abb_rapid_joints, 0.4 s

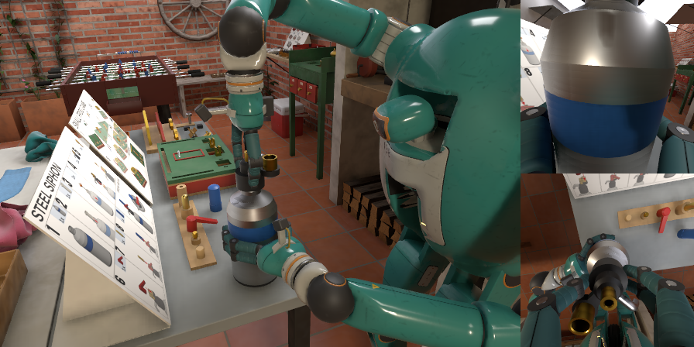R joints 118 37 -94 87 113 -78 162, 461 -3 229, 1 -1 -100, -4 -100 0, 42, tips 0 -30 145, 12 29 146, -12 30 146. L joints 24 20 -22 93 -75 44 -168, 465 -27 96, 31 -95 0, -95 -31 0, 74, tips 0 46 145, 12 -45 146, -12 -45 146. Torso joints 478. Base. Camera 592 561 501, -23 -87 -43, -96 28 -4
T_ROB_R: MoveAbsJ [118.3,36.8,-93.9,87.0,113.4,-77.8,161.8], vmax, fine, tool0;
T_ROB_R: g_MoveTo 42.4;
T_ROB_R: Set_thumb [0.0,-29.9,144.9];
T_ROB_R: Set_index [11.5,29.1,146.1];
T_ROB_R: Set_middle [-11.5,30.0,146.0];
T_ROB_L: MoveAbsJ [23.6,19.7,-21.9,93.2,-75.0,43.8,-168.4], vmax, fine, tool0;
T_ROB_L: g_MoveTo 73.6;
T_ROB_L: Set_thumb [0.0,46.0,145.2];
T_ROB_L: Set_index [11.5,-44.7,146.1];
T_ROB_L: Set_middle [-11.5,-44.7,146.2];
Set_torso [477.9];
Set_base [0.0,0.0,0.0];

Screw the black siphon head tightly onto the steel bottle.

T_ROB_R: MoveAbsJ [118.7,36.9,-94.3,87.2,113.6,-77.4,166.7], vmax, fine, tool0;
T_ROB_R: g_MoveTo 47.3;
T_ROB_R: Set_thumb [0.0,-33.3,145.1];
T_ROB_R: Set_index [11.5,32.0,146.5];
T_ROB_R: Set_middle [-11.5,32.9,146.2];
T_ROB_L: MoveAbsJ [23.6,19.7,-21.8,93.2,-74.9,43.8,-168.1], vmax, fine, tool0;
T_ROB_L: g_MoveTo 58.5;
T_ROB_L: Set_thumb [0.0,19.3,142.7];
T_ROB_L: Set_index [11.5,-20.1,142.4];
T_ROB_L: Set_middle [-11.5,-20.1,142.4];
